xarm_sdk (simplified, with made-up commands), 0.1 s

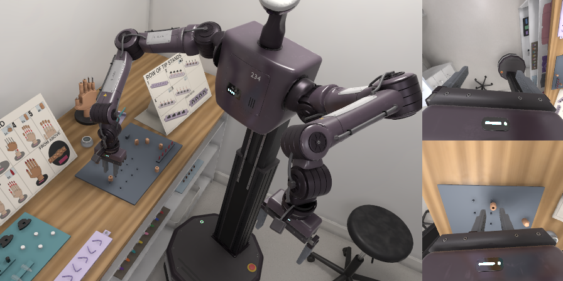R 427 -316 906, -1 0 -100, 44 -90 0, 30. L 472 412 1324, 0 0 -100, 0 -100 0, 110. Base. Camera 1032 569 2064, -60 -44 -66, -69 71 15
right.set_servo_cartesian([427.4, -315.8, 906.1, 180.0, 0.4, 25.9])
right.set_gripper_position(234)
left.set_servo_cartesian([472.2, 412.0, 1324.5, 179.9, 0.0, 0.0])
left.set_gripper_position(850)
base.move(0.0, 0.0, 0.0)

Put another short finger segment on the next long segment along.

right.set_servo_cartesian([428.0, -316.4, 904.6, 180.0, 0.2, 25.9])
left.set_servo_cartesian([472.5, 411.8, 1324.4, 179.9, 0.0, 0.0])
